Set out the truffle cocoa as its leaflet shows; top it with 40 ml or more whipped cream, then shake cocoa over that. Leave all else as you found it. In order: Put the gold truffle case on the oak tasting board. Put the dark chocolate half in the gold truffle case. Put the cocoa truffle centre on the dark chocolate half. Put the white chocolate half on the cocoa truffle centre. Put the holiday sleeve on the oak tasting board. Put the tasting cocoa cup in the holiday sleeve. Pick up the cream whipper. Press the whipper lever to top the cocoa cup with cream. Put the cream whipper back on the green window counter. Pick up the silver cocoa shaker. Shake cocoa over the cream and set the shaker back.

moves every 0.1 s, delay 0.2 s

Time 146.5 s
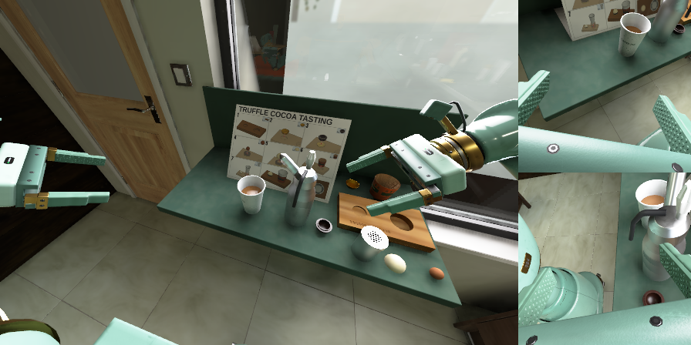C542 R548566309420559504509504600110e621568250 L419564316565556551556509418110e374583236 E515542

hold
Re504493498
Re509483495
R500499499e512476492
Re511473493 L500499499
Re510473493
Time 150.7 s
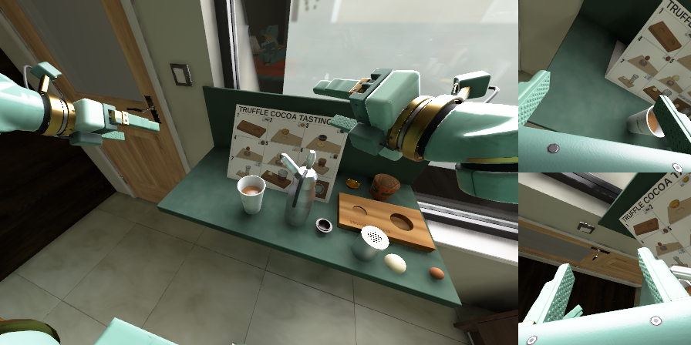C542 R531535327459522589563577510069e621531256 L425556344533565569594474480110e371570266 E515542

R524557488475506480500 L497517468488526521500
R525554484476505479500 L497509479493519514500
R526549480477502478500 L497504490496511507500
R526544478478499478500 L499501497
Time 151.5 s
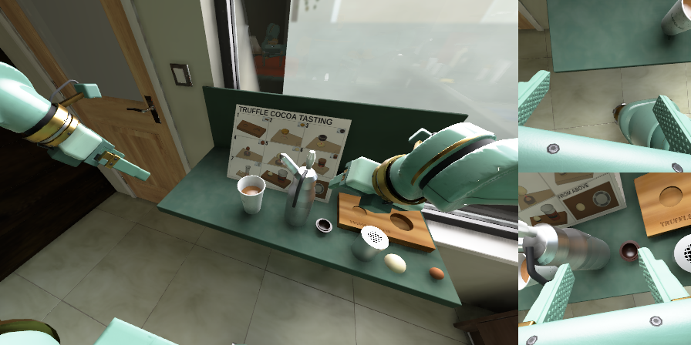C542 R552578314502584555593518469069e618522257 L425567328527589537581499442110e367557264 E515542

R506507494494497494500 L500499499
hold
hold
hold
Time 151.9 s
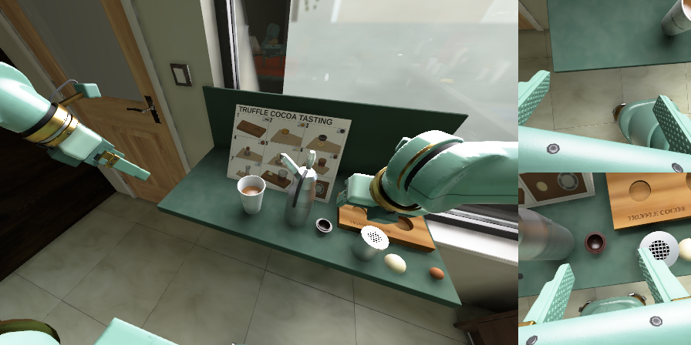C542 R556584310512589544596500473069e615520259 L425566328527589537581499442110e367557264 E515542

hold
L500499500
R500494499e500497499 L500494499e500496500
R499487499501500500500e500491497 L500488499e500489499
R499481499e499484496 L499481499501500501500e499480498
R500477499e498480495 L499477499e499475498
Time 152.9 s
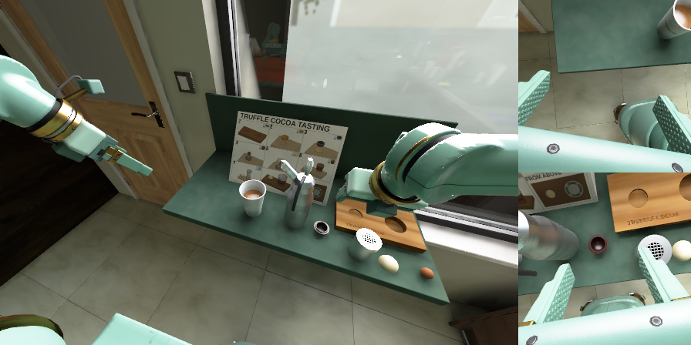C542 R557582313512589544596500473069e616520260 L426565331526589538582501442110e368555267 E515542

R500478499e499480496 L500478500e499475497
R500478499e499480496 L500477500e499474497
R500478500e499480497 L500478500e499474497
R500477500e499479497 L501478500e499474498
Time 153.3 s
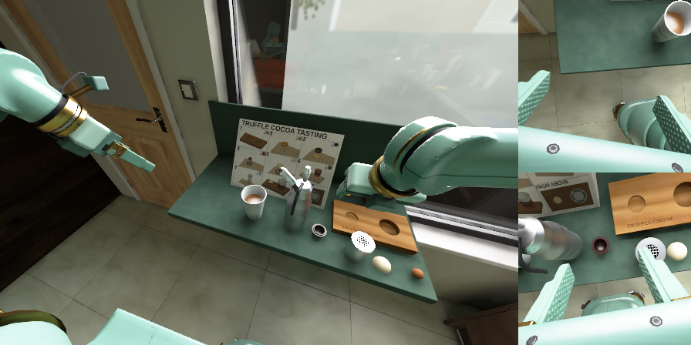C542 R558582316512589544596500473069e616520261 L426565334526589538581500442110e368552269 E515542

R500476500e499478497 L501477500e499473498
R500477499e499479497 L500477499e499474498
R500479500e499481497 L500478499e500476498
R500479500e499481498 L500479500e499477498
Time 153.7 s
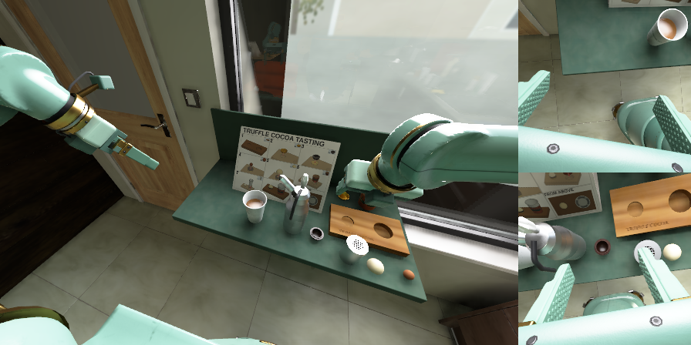C542 R558582318512589544596500473069e616522262 L427565336526589537582500442110e368552270 E515542

R500481500e499482498 L500481500e500478498
R500485500e500485499 L500484500e500481498
R501492500e500492500 L500491500e500488499
Re500497500 Le500495499
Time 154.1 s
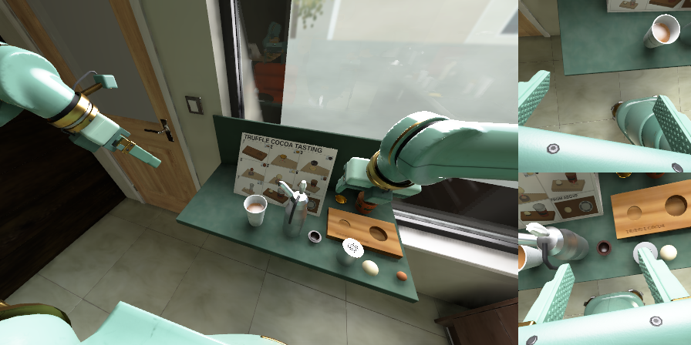C542 R559583320512589544596500473069e616523263 L428565337526589537582500442110e368550271 E515542

hold
hold
hold
hold
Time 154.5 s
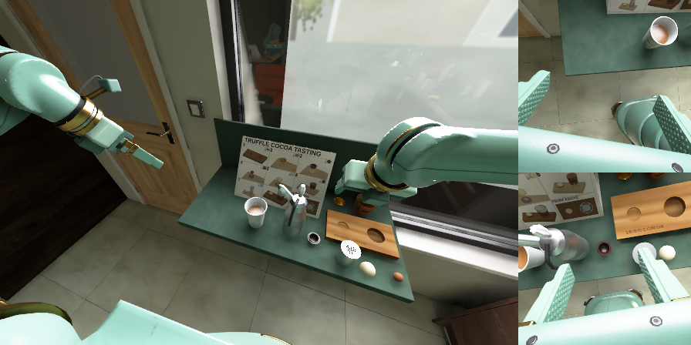C542 R559585321512589544596500473069e616525264 L428567338526589537582500442110e368551271 E515542

B500499501
B502493504
B504484510
L503499500499500500500 B507475516
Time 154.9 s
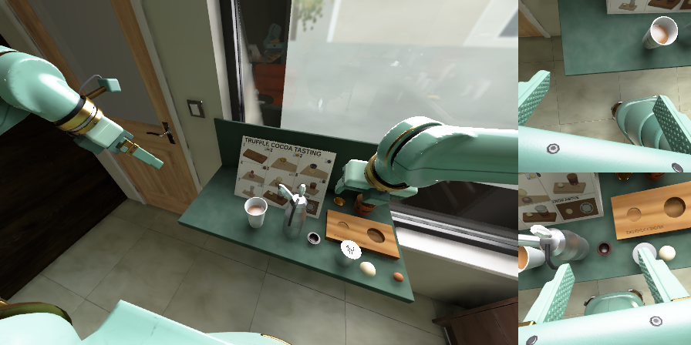C542 R559584321512589544596500473069e616524263 L428567338526589538582500442110e368551272 E515542

B510466522
B512458527
B514451532
B517444536
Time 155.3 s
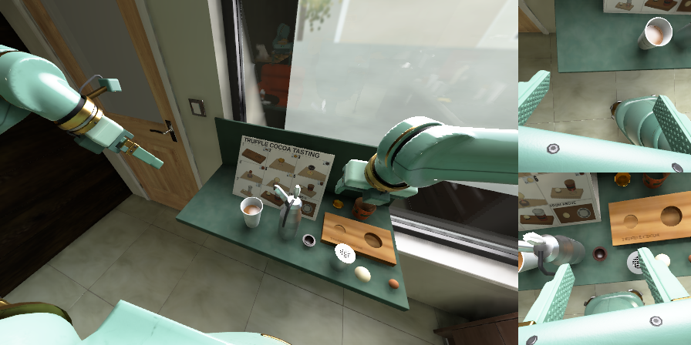C542 R559584321512589544596500473069e614524263 L428567338526589537582500442110e367551273 E515542

B519439539
R502500500 B520436542
B520433544
B521431544
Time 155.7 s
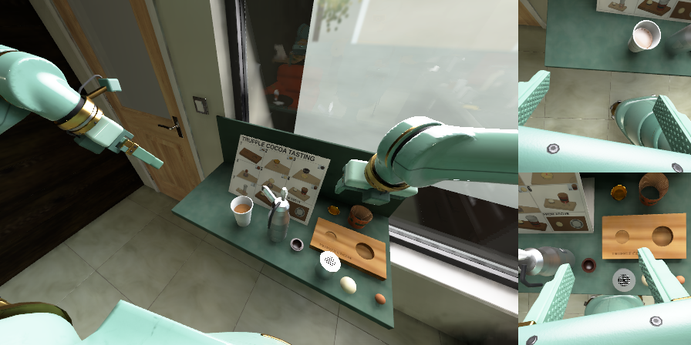C542 R559584321512589544596500473069e616524264 L428567338526589537582500442110e368551272 E515542

B521431544
B520433543
B519436541
B518441538
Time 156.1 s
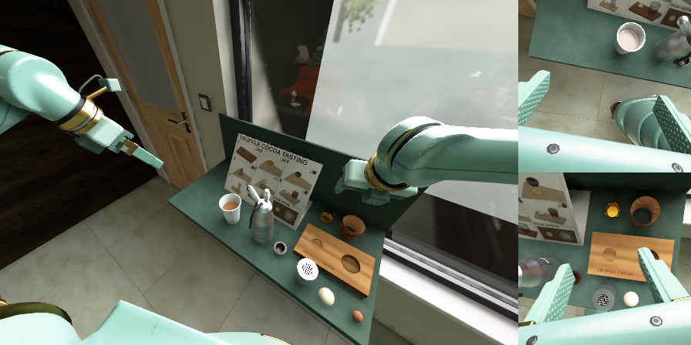C542 R559584321512589544596500473069e616524264 L428567338526589537582500442110e368551272 E515542

B516447535
B514454530
B512460525
B509468520
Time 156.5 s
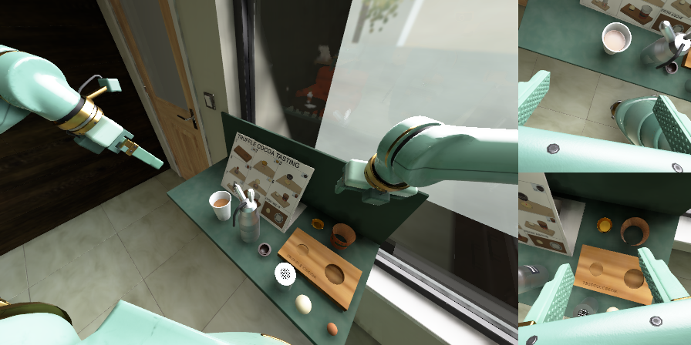C542 R559584321512589544596500473069e613524262 L428567338526589537582500442110e366551273 E515542

B506478514
B503488508
hold
hold
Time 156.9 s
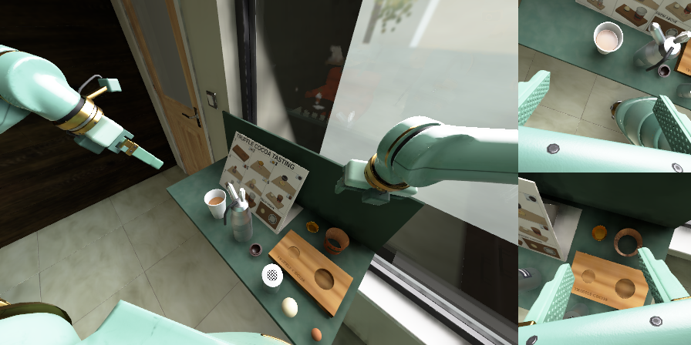C542 R559584321512589544596500473069e615524263 L428567338526589537582500442110e367551272 E515542

hold
hold
hold
hold
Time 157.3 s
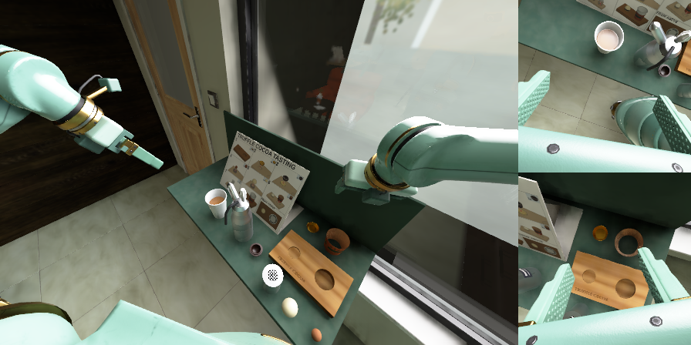C542 R559584320512589544596500473069e616524264 L428567338526589537582500442110e368551272 E515542

hold
R499514505499498500500
R499531510498496500500
R499544515496494500500
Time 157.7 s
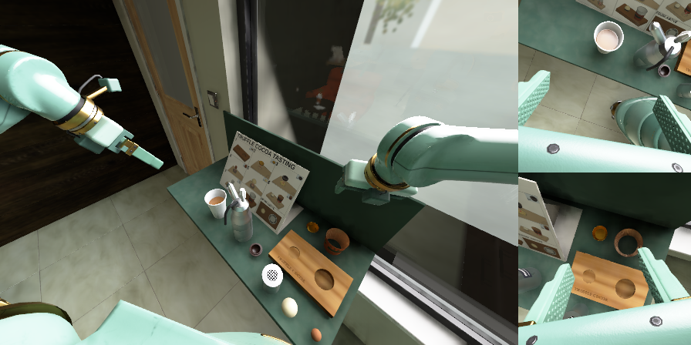C542 R559586321512589544597500474069e616526264 L428567338526589537582500442110e369551272 E515542

R498549517496493501500
R498551518496493501500
R498551517497493501500
R498552517497493500500
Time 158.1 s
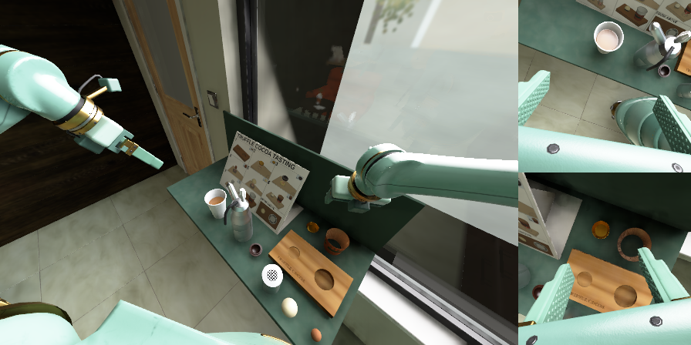C543 R558604327508592539598499482069e615536268 L428567338526589537582500442110e368551271 E515542

R498552517497493500500
R498552518496493501500
R498553518496493501500
R498552518497493500500
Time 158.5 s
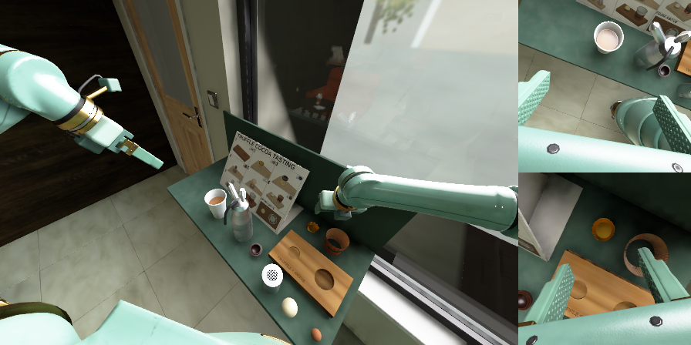C542 R557626334504594534600499492069e610550272 L428567338526589537582500442110e368551272 E515542

R498551517497493500500
R499543514497494501500
R499533511498495501500
R500518506
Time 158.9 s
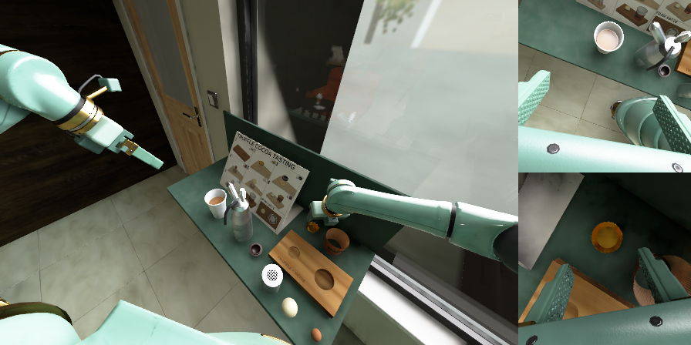C542 R556647342500596528600499502069e601564276 L428567338526589537582500442110e368551272 E515542

hold
hold
hold
R501513503
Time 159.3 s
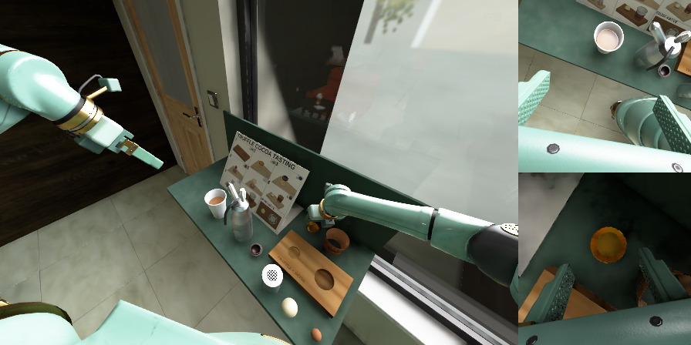C542 R556654344498596527600500505069e597569277 L428567338526589537582500442110e368551272 E515542

R503526506
R502532507
R501531508501500499500
R501526506
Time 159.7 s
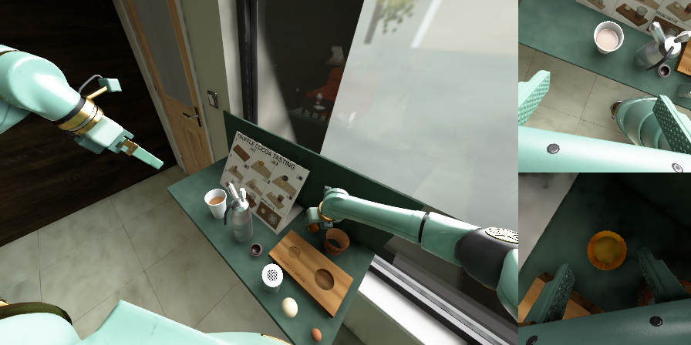C542 R557661345498596527600500505069e594572277 L428567338526589537582500442110e368551272 E515542

R501519505
R500510503
hold
R501500500500500500500
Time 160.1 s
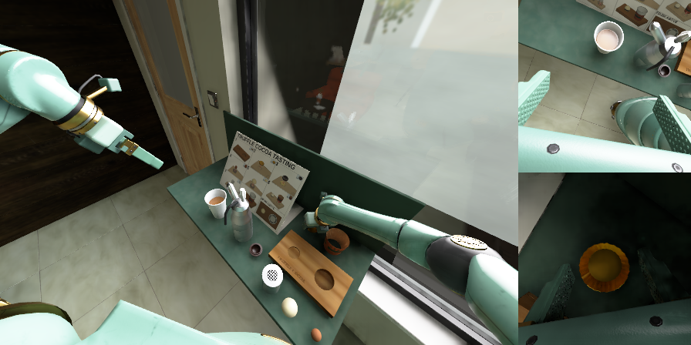C542 R557671348499596528600500505069e586579277 L428567338526589537582500442110e368551272 E515542

R501499499
hold
hold
hold
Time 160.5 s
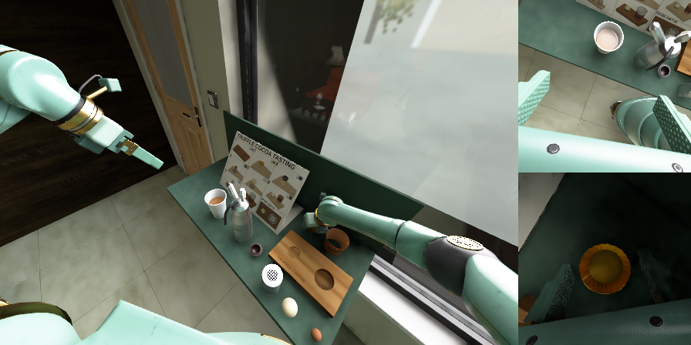C542 R557671348499596528600500506069e585580278 L428567338526589537582500442110e368551272 E515542

hold
R500500501500500500495
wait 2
R499499500500500500495
hold
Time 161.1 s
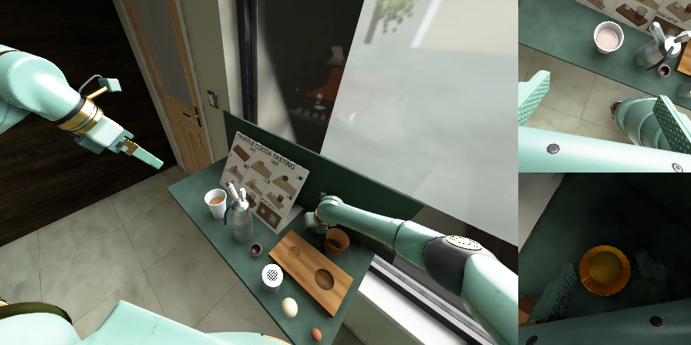C542 R557671348499596528600500505064e585580278 L428567338526589537582500442110e368551271 E515542

R500499500500500500495
hold
R500500499500500500495
hold
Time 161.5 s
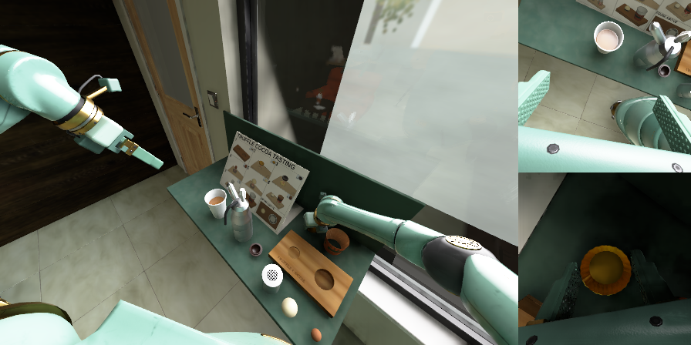C542 R557671348499596528600500505054e585580278 L428567338526589537582500442110e368551272 E515542

R500500500500500500495
hold
hold
R498488497
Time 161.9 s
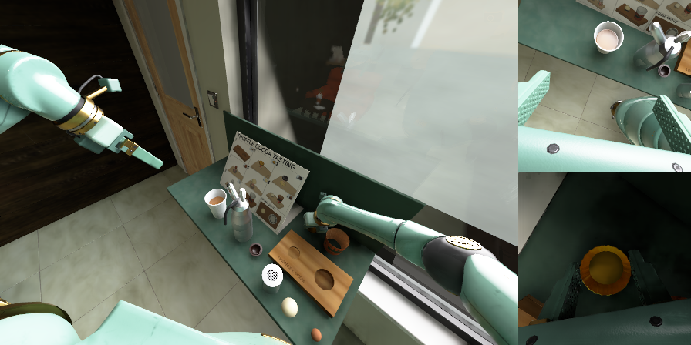C542 R557671348499596528600500505050e585580278 L428567338526589537582500442110e368551272 E515542

R496476494e518482502
R490471486500498500500
R482473477500496500500
R476475469500495500500
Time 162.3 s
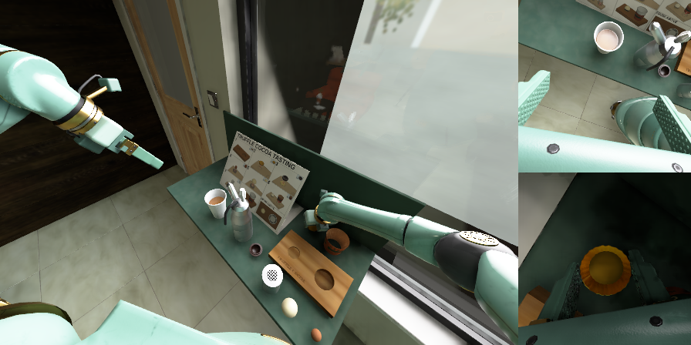C542 R555663346499596528600500506050e591574278 L428567338526589537582500442110e368551271 E515542

R473479464499495500500
R472487459499495500500
R474495456499494500500
R478503454499494501500
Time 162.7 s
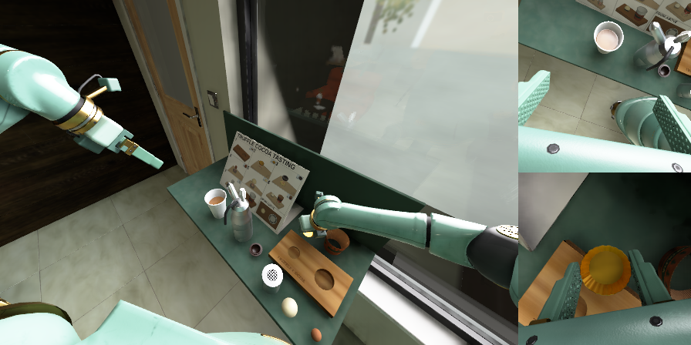C542 R545655334497596528599499513050e596570277 L428567338526589537582500442110e368551272 E515542

R480508454499495501500
R484510461500496500500
R489509471500497500500
R494506483
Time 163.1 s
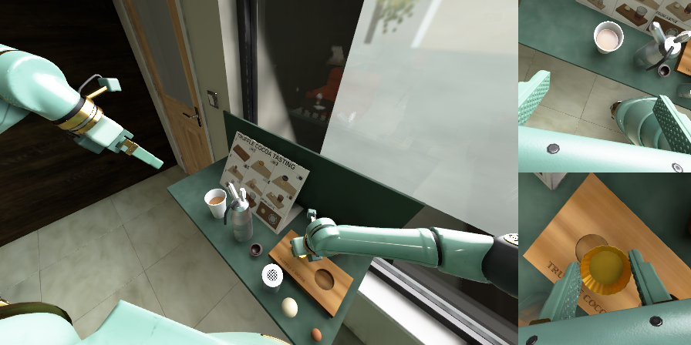C542 R536656315494596528598500520050e599572274 L428567338526589537582500442110e368551272 E515542

hold
hold
hold
R498502513
R496505526
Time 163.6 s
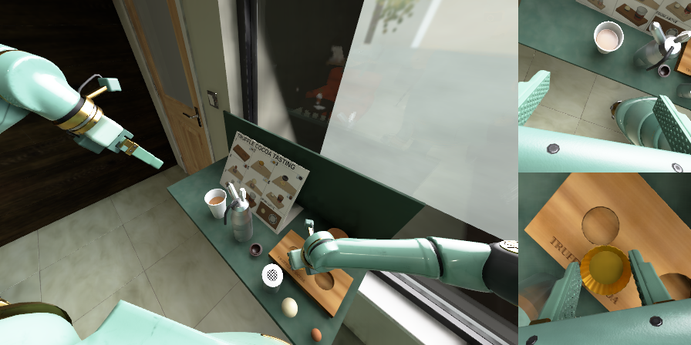C542 R534659309494596527598500522050e600575273 L428567338526589537582500442110e368551272 E515542

R495510528
R496513522
R498513511
R500511503
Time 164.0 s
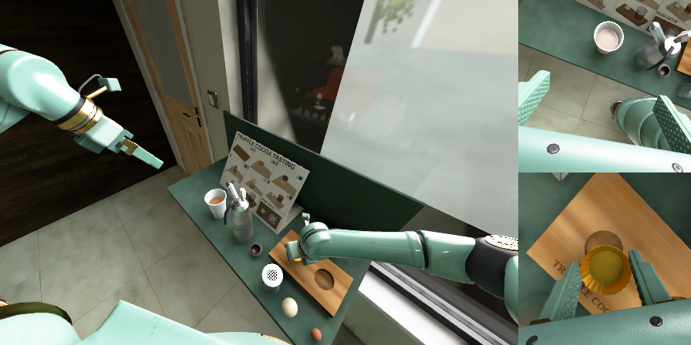C543 R533662318494596527598500522050e593576276 L428567338526589537582500442110e368551271 E515542

hold
R500502499
R500501500500499500500
hold
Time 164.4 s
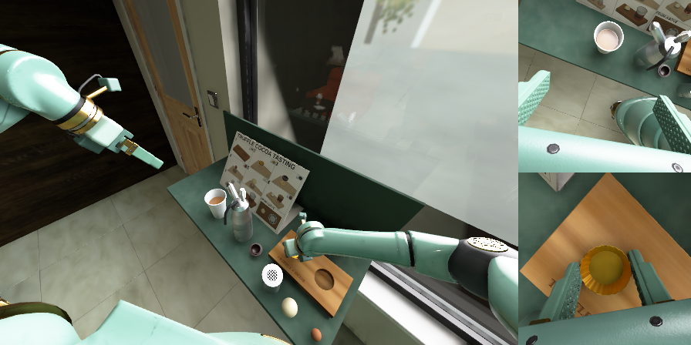C542 R532665320494596527598500522050e592578276 L428567338526589537582500442110e368551272 E515542

R500501500500500500500
hold
hold
R500501499500500500514
hold
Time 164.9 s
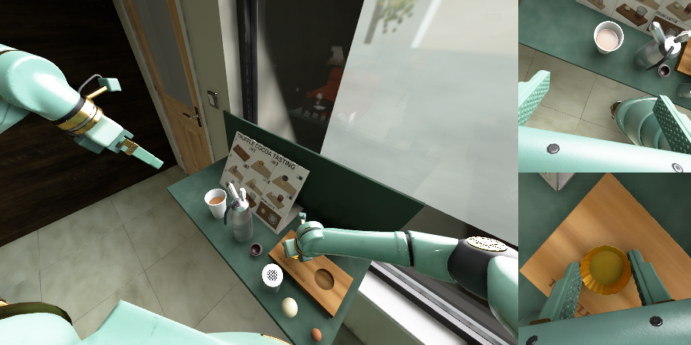C542 R532665320494596527597499523050e592578276 L428567338526589537582500442110e368551272 E515542

hold
hold
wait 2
R499489496
R496477493500499501503
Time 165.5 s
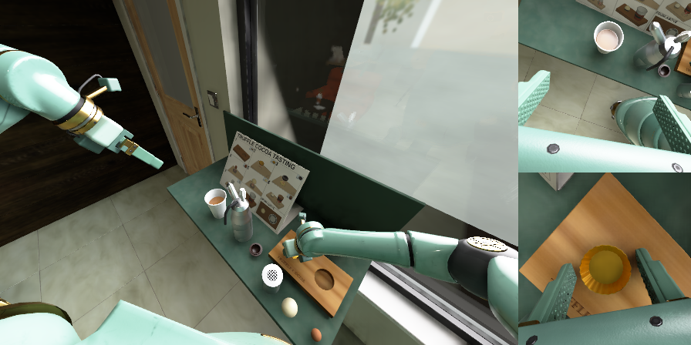C542 R532665320494596527597499523064e592578276 L428567338526589537582500442110e368551272 E515542

R484473493502497501503
R469477495503495501500
R457484497504494501500
R453491499504494502500
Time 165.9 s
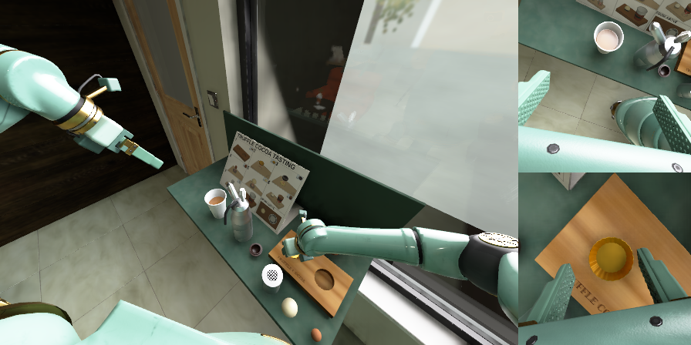C542 R528657318492595529597500525067e592574278 L428567338526589537582500442110e368551272 E515542

R452496500504493502500
R453496500504493502500
R461496499504494501500
R472496499503496501500
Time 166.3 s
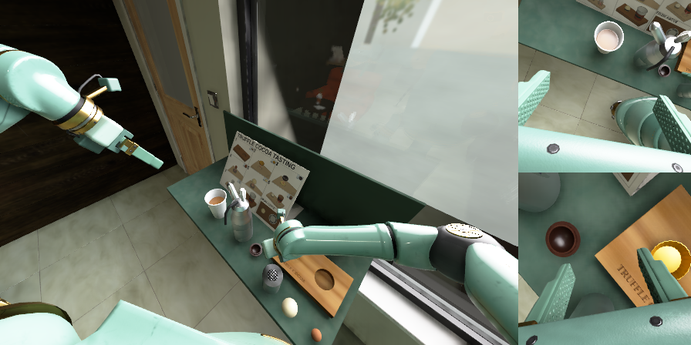C542 R508654318487593533594500535067e579576282 L428567338526589537582500442110e368551272 E515542

R485498500
R495499500
hold
hold
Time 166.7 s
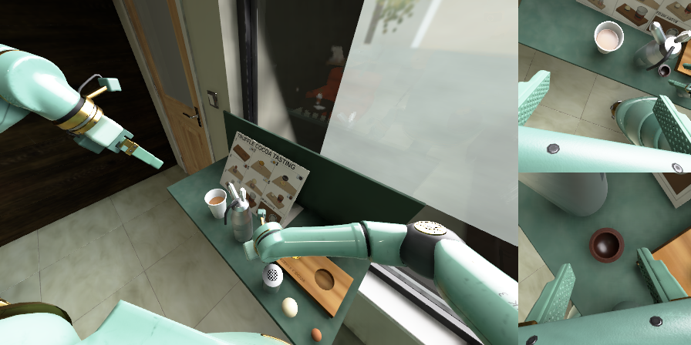C542 R498653318485592536592500539067e573577283 L428567338526589537582500442110e369551272 E515542

hold
hold
R500512504
R499524509
R497530511
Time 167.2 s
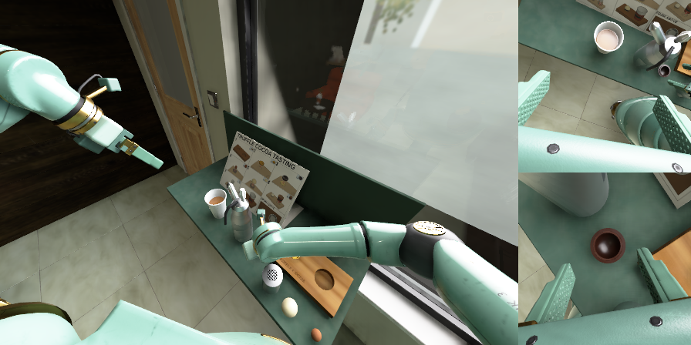C542 R498653318485592536592500539067e573577283 L428567338526589537582500442110e368551272 E515542

R497529511501499500500
R497524508
R498517506
R498509503
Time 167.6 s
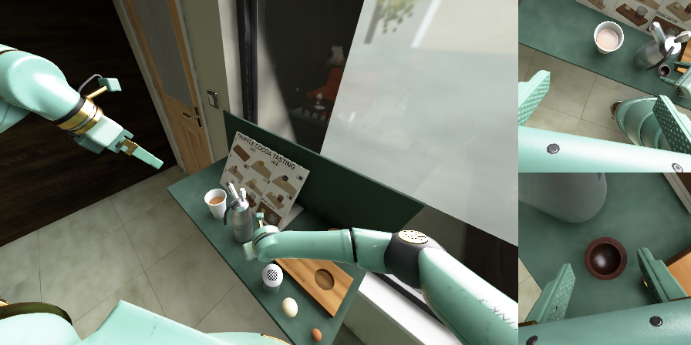C542 R497664322485592536592500539067e568582281 L428567338526589537582500442110e368551271 E515542

hold
hold
hold
hold
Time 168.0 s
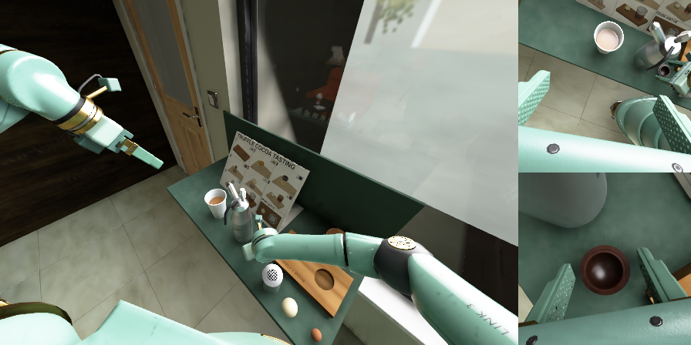C542 R496669323484592536592500540067e565585280 L428567338526589537582500442110e368551272 E515542

hold
R500500500500500500495
hold
R499500500500500500495
hold
R500499500500500500495
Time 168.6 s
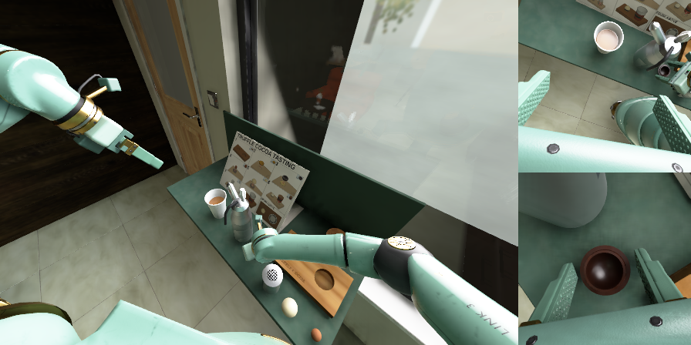C542 R496669324484592536592500540059e565585280 L428567338526589537582500442110e368551272 E515542

hold
R500500500500500500495
hold
R500500499500500500495
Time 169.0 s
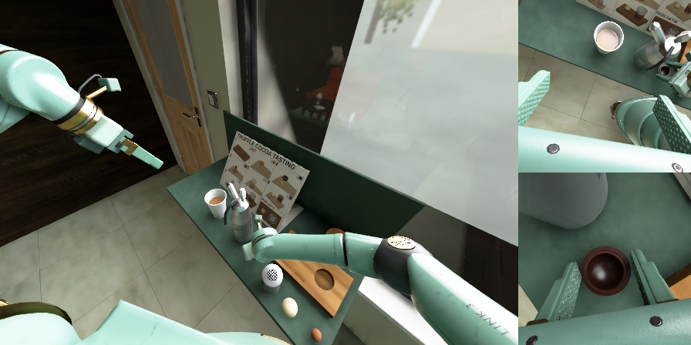C542 R496669324484592536592500540050e565585280 L428567338526589537582500442110e368551272 E515542

hold
R500500500500500500495
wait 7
R502488499
R506476497
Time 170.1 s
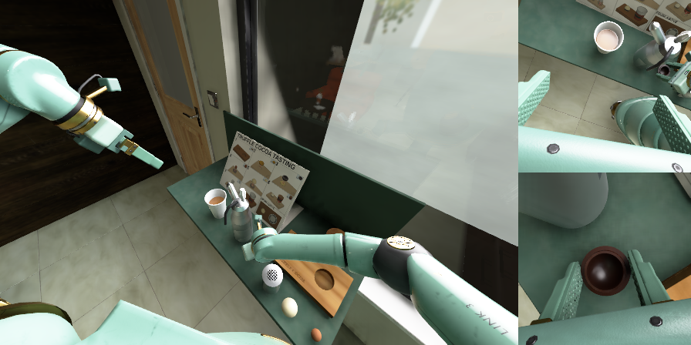C542 R496669324485592536592500540049e564585280 L428567338526589537582500442110e368551272 E515542

R514471495500501500500
R523471491500502500500
R532472488500502500500
R538476486499503500500
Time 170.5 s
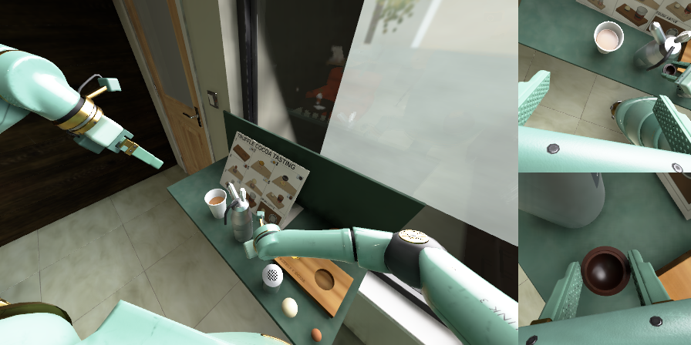C542 R500659322485592537592500539049e574579282 L428567338526589537582500442110e368551271 E515542

R543484484499503500500
R546492483500503500500
R547501482500503500500
R545508483499503500500
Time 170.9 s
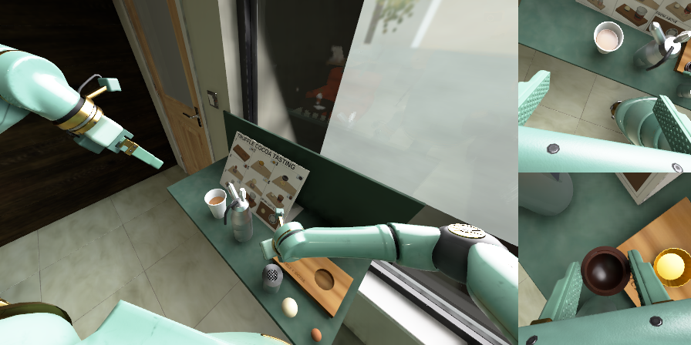C542 R516651316486592537594500535049e592574278 L428567338527589537581500442110e368551271 E515542

R538510485
R528509489500501499500
R515506494500501499500
hold
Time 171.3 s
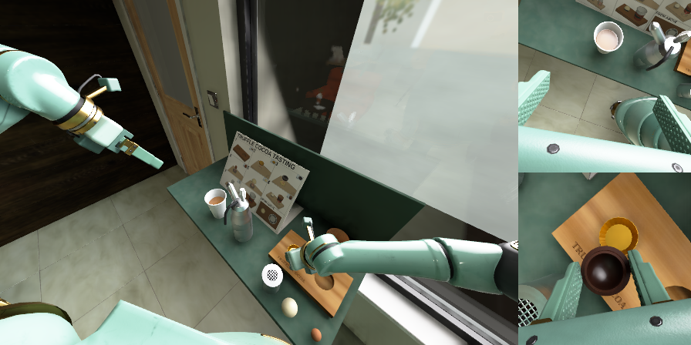C542 R532653310486592537595501532049e603573271 L428567338526589537581500442110e368551272 E515542

hold
hold
R496502515
R492505529
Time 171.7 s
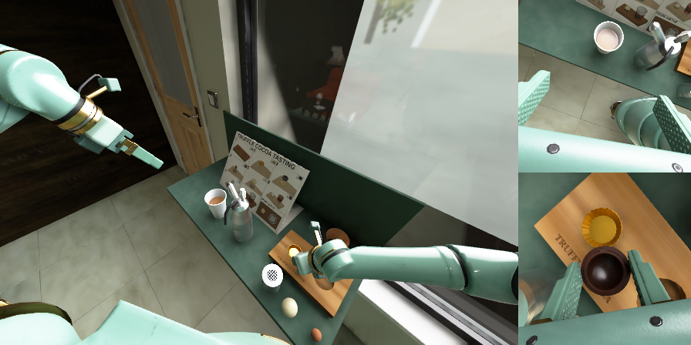C542 R536654309488592537595500532049e605573269 L428567338526589537582500442110e368551272 E515542

R491511530
R493516522
R497516511
R500513502
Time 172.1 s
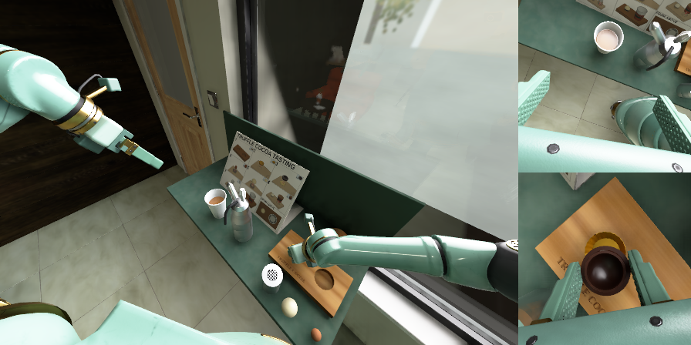C543 R533658319488592537595500532049e598575273 L428567338526589537582500442110e368551271 E515542

R500508499
hold
hold
hold
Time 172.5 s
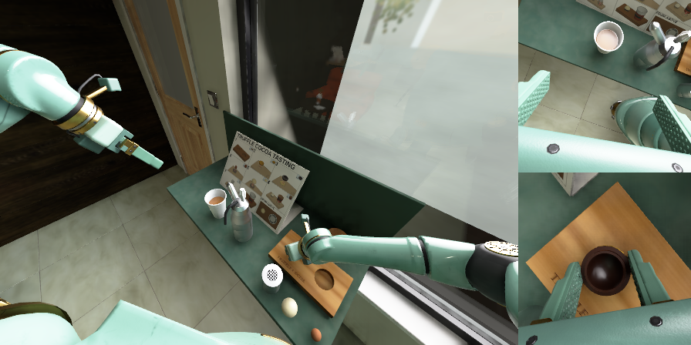C542 R532663321488592537595500532049e596577273 L428567338526589537582500442110e368551272 E515542

R501500499500500500513
hold
R500500500
hold
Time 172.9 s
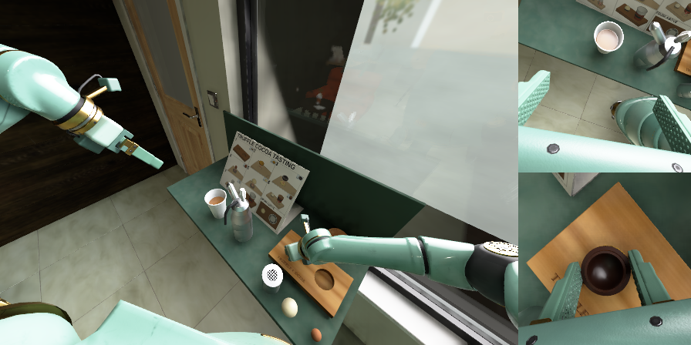C542 R532663320488592537595500532062e597577273 L428567338526589537582500442110e368551272 E515542

hold
hold
E494503
E474516
E446534
